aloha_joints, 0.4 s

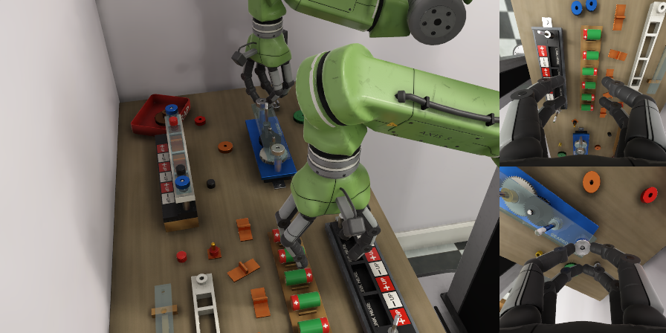R joints 18 -5 13 99 130 134 167, 410 -306 88, 0 0 -100, 58 -82 0, 18, tips 18 -17 146, 18 17 146, -18 5 142, -18 -7 143. L joints -5 -22 50 82 125 142 -50, 427 165 150, 0 0 -100, 100 0 0, 55, tips 18 36 146, 18 -36 146, -18 -36 147, -18 36 146. Torso joints 834. Base. Camera 587 585 683, -11 -74 -66, -98 17 -3
[-0.095, -0.388, 0.879, 1.424, 2.177, 2.472, -0.870, 0.44, 0.018, 0.036, 0.146, 0.018, -0.036, 0.146, -0.018, -0.036, 0.147, -0.018, 0.036, 0.146, 0.318, -0.095, 0.225, 1.720, 2.272, 2.341, 2.911, 0.14, 0.018, -0.017, 0.146, 0.018, 0.017, 0.146, -0.018, 0.005, 0.142, -0.018, -0.007, 0.143, 0.834, 0.000, 0.000, 0.000]

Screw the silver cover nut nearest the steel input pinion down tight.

[-0.095, -0.388, 0.879, 1.424, 2.177, 2.472, -0.870, 0.44, 0.018, 0.035, 0.146, 0.018, -0.036, 0.147, -0.018, -0.036, 0.147, -0.018, 0.036, 0.147, 0.328, -0.092, 0.257, 1.676, 2.282, 2.327, 2.526, 0.18, 0.018, -0.020, 0.146, 0.018, 0.020, 0.147, -0.018, 0.008, 0.143, -0.018, -0.009, 0.143, 0.834, 0.000, 0.000, 0.000]
